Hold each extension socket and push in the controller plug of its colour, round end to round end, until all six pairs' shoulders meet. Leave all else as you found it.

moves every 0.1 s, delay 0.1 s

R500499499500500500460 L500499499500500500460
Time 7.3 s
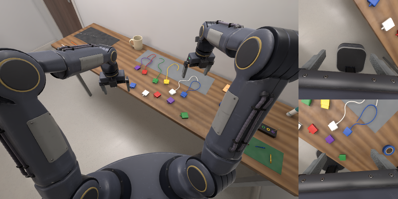C555 R562624373500600500599500516110e560539299 L460638356500600500599500516110e435544290

R499502497500503500460 L505502504502502500460
R499506494499508501460 L513507513505505499460
R498510490499513501460 L524513523508507499500
R498514488498517501460 L532517532510509499460
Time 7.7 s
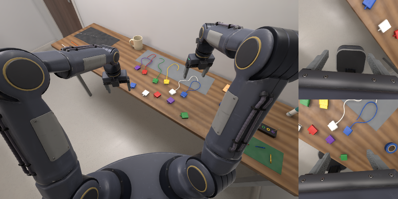C555 R562625372499600499599501511090e560539299 L462639359500600503599499513096e437544292

R497517486498519502500 L538520537511510499469
R497518486498519502500 L539521539511510499500
R497517485498519502500 L539520539511510498500
R497516485498518501500 L538519538512510498500
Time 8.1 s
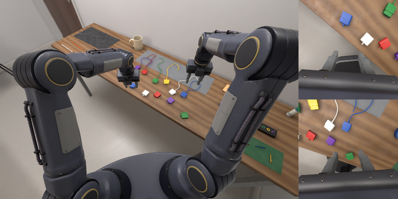C555 R561633366496600497598503482050e559538298 L479648375503598518600497497050e445552302

R496517485498518501500 L538520538512510498500
R496517486498519502500 L539520538512511499500
R497517486498519502500 L539521539512511499500
R498517486498518502500 L538520539512510498500
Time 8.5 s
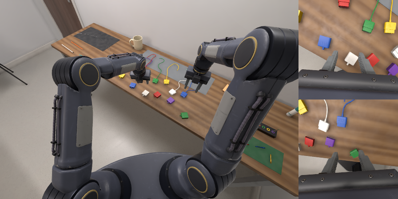C555 R559640361493600495590504456050e558538298 L495657391509594532598497482050e454562311

R497517486498518501500 L538519538511510498500
R496517486498518501500 L538519538511510498500
R496517485498519502500 L533517533511509499500
R497517485498519502500 L525513525510508499500
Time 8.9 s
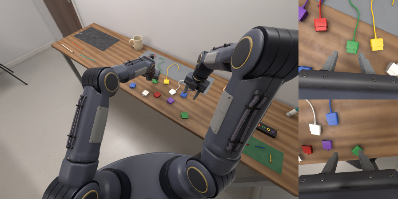C555 R559647356490599495577504437050e557538299 L508664405516589542595498469050e463578319

R497517485498519501500 L514507515507505499500
R496516486498518501500 L504502506
R496517486498518502500
R497517486498519502500
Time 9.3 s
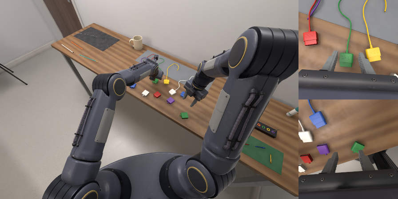C555 R557655349486599495555503416050e557539300 L516669413520585549593500462050e468587321

R497517486498519502500
R496517485498519501500
R496517486498518501500
R496517486498518501500
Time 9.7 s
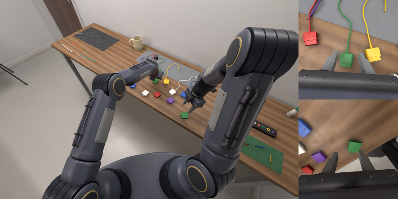C555 R556663344482598496530502405050e556540302 L516668413520585549593500462050e467587321

R497514488499516502500
R498510490499513502500
R499506494499509501500
R499502497
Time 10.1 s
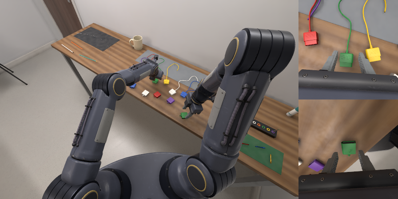C555 R555669340479598498509500400050e557542305 L516668413520585549593500462050e467587322

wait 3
R499499499
hold
R498498498 L499498498
hold
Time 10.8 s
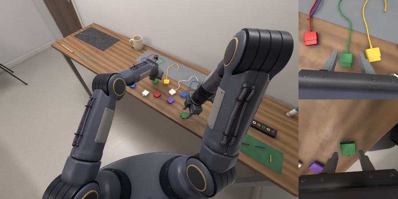C555 R555669340479598498507500400050e557542305 L516668413520585549593500462050e467587321

hold
hold
R497505500 L498504500
R496511501 L497510501
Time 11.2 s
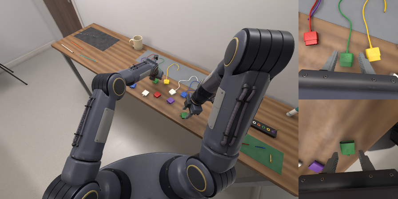C555 R555669340479598498507500400050e557542305 L515668413520585549593500462050e467587321

R497515501 L497514501
R498514500 L498514499
R500510499 L499510498
R499505499 L499506498
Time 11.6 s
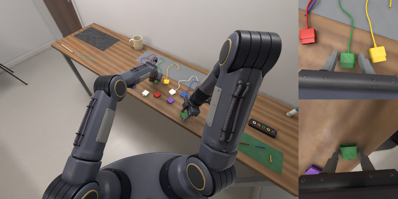C555 R554674340479598498507500400050e557545310 L515673413520585549593500462050e468590322

R499502499 L499502499
R499500499
hold
R500499499500500500477 L500499499500500500476
hold
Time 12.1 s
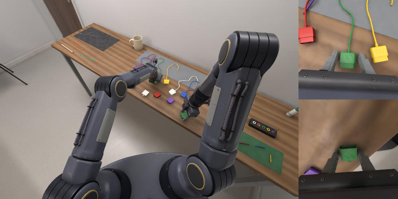C555 R554676340479598498507500400050e557546311 L515675413520585549593500462050e468591323

hold
hold
hold
hold
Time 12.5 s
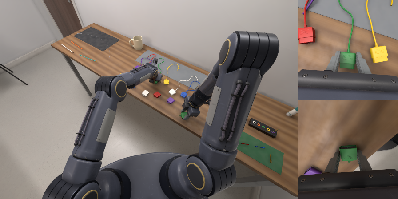C555 R554676340479598498507500400038e558547311 L515675413520585549593500462037e468591323

hold
hold
R499489499 L500487497
R499479499501500500500 L501474494500500499500
R501472498506499501500 L503460490497502496500
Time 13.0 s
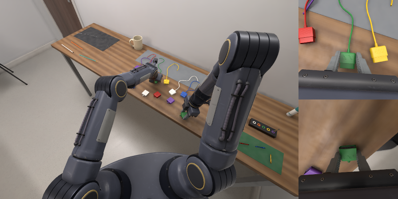C555 R554675340479598498507500400038e557546310 L515674413520585549593500462037e468590322

R502472498510497503500 L504453487493504492500
R504473499515496505500 L504448485490505488500
R505476500517495506500 L504448484488505485500
R507477500518495507500 L503448482487506484500
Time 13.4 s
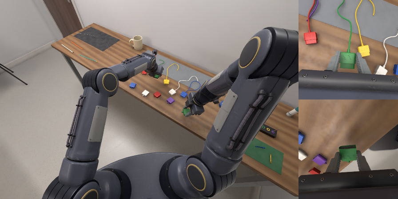C555 R555664340475596510510513401038e564538297 L517656409530586541591488459037e460580321

R506477499518495507500 L503448481487506484500
R506477499518495506500 L504450479487506484500
R506477499518495506500 L505451478487506484500
R506477499518495507500 L511456474488506484500
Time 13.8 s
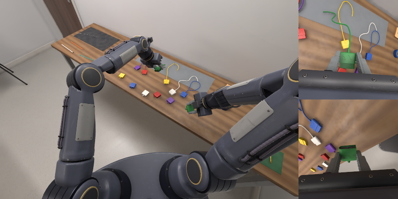C555 R558654340465588532514539409038e576536281 L519635401551583523582461457037e450577320

R506478499519495506500 L519464468488506484500
R506477499519494506500 L529474463487506484500
R505477500519494506500 L534485463487506485500e495509504
R506477500519495506500 L540493464487506485500
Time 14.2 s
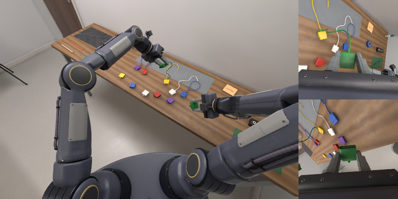C555 R561645340455573551516563424038e578535272 L526620389570572504567437460037e446575319

R506476500519495506500 L542495466488506484500
R506477499519495506500 L543494469488506484500
R506477499519495507500 L544495471487506484500
R506478499518495507500 L545495474488506485500
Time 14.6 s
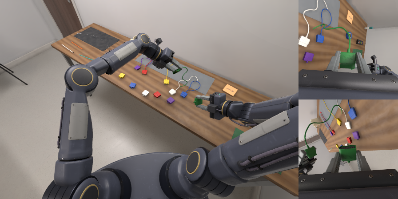C555 R563636341445553564514582445038e579535271 L544617375583554486548418468037e447581322

R506477499518495506500 L546495474488506485500
R506477498519495506500 L548494474488505484500
R505477498519494507500 L548495476488505484500
R505477499519494507500 L547495476488505484500
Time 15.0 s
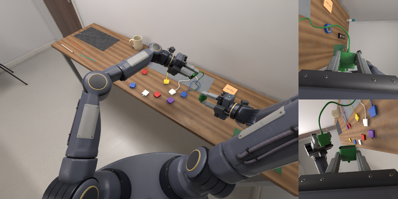C555 R566628340438533571510593465038e582537276 L560616366590535472530407479037e456592325

R506477499518495507500 L545496474488506485500
R504481498516496505500 L533498473489505487500
R502487498512497504500 L521502473492503490500
R500493499507498503500 L508503478495501493500
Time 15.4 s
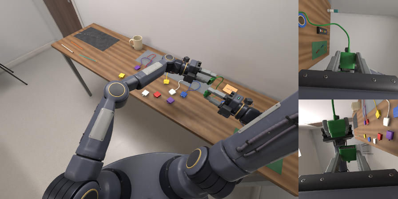C555 R569618340430506571502600494038e586541282 L581615355592507460506400496037e470604325

R499497499 L501504484
L498502491
hold
hold
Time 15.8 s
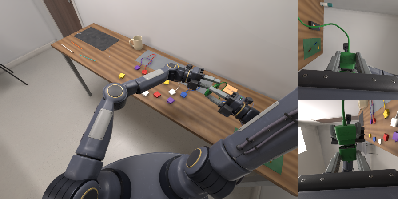C555 R569616340428500570500600500038e588543284 L583616349591499460500400501037e467607326

hold
hold
L498499497
L496499495
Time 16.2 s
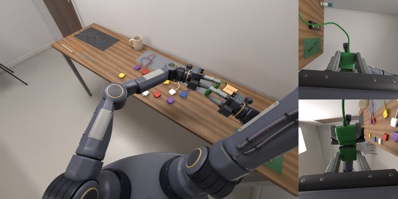C555 R569616340429500570500600500038e588543284 L583616348591500459500400500037e467607326

L495499495
L495498496500501500500
L495499496
L495499496
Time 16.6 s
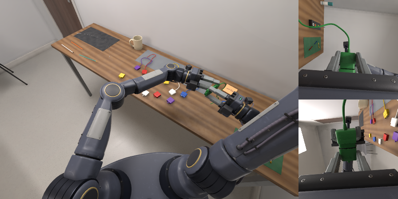C555 R569616340428500570500600500038e588543284 L582616347591500459500400501037e465606326

L496499497
hold
L498499498
hold
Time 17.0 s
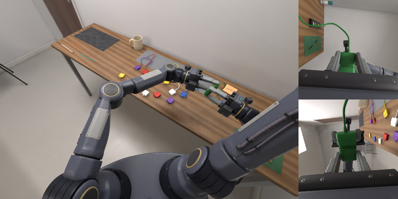C555 R569616340428500570500600500038e588543284 L581616347591500459500400501037e463606326

hold
R501499500 L496499496
R503499501500502499500 L494499494500502500500
R505499502501503499500 L492499493500503500500
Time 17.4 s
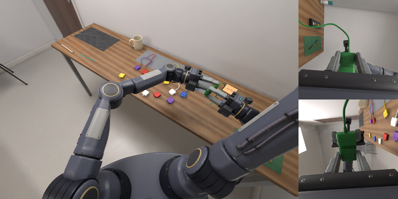C555 R569616340428500570500600499038e588543284 L581616346591500459500400501037e462606326

R506499503501504500500 L491499491
R507500504500504500500 L491499492500503500500
L492499492
R505499502500503499500 L495499494
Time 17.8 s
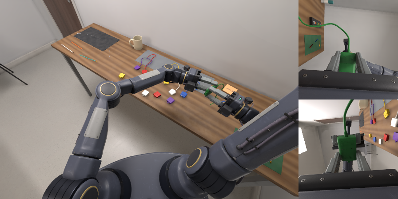C555 R569616340429500570499600500038e588543284 L579616346591500459500400501037e461606327

R504499500500502499500 L498499495500501499500
R502499499500501499500 L499499497500500500500
R499499498500499500500 L500499499500499500500
R498499498 L500499500
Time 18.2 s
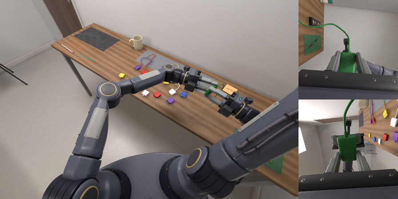C555 R569616340428500570500600499038e588542284 L579616345591500459500400501037e461606327

hold
L500499500
hold
R498499498501499500512
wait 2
